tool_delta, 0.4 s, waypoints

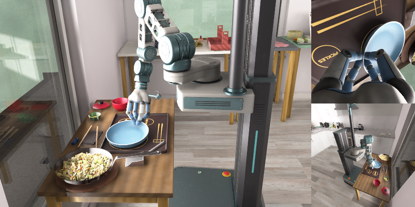R -117 641 1274, -16 93 -34, -92 -26 -31, 3, tips 0 -11 156, 12 0 156, 0 11 156, -11 0 156. Base. Camera 693, -2 40 92, 100 4 0

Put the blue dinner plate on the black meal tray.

R496495516499500501497t500521486i465499472m500466472r533499474 B501500500
